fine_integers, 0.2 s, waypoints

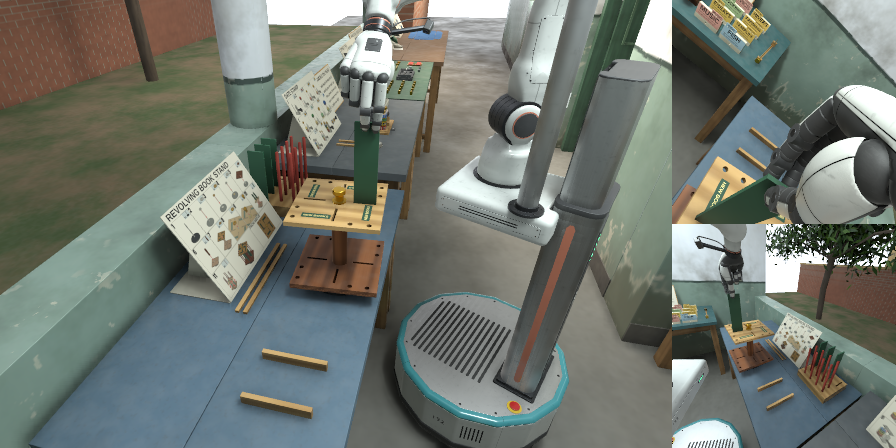R 265 409 481, 5 9 -99, -45 89 6, 1, tips 21 55 176, 33 76 178, 9 77 178, -14 61 79, -31 59 72. Base. Camera -268 1185 816, 53 -64 -55, -77 -63 -1
26461,40862,48106,-7165,29888,1178,52,2118,5500,17612,3324,7646,17792,882,7718,17781,-1428,6066,7921,-3105,5901,7215,0,0,0

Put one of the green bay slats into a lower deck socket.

26456,40888,46942,-7159,29891,1179,0,2250,7219,17008,3123,6699,17421,815,6852,17382,-1476,6052,7924,-3042,5894,7226,-6,-6,0
